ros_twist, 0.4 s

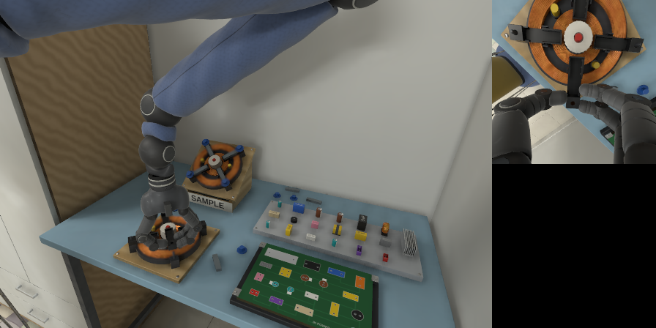R 462 -237 76, 1 -2 -100, 83 -56 2, 17, tips 0 -22 158, 15 17 159, -15 18 160. Base. Camera 87 -697 583, 76 48 -44, 54 -84 1

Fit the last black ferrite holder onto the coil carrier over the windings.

twist: {linear: {x: -0.001, y: -0.002, z: -0.019}, angular: {x: 0.00, y: 0.00, z: 0.00}}
gripper: {position: 0.002}
thumb: {thumb_x: 0.000, thumb_y: 0.000, thumb_z: 0.000}
index: {index_x: 0.000, index_y: 0.000, index_z: 0.000}
middle: {middle_x: 0.000, middle_y: 0.000, middle_z: 0.000}
cmd_vel: {linear: {x: 0.000, y: 0.000}, angular: {z: 0.000}}
